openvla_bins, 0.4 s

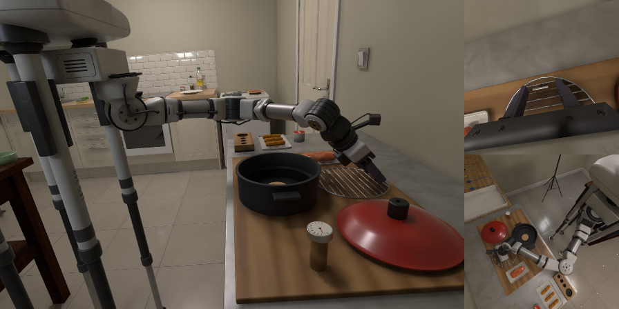R 381 50 686, 71 66 25, 0 35 -94, 56. Camera 345, -7 -94 -34

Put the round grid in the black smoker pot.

128 128 128 128 128 128 41
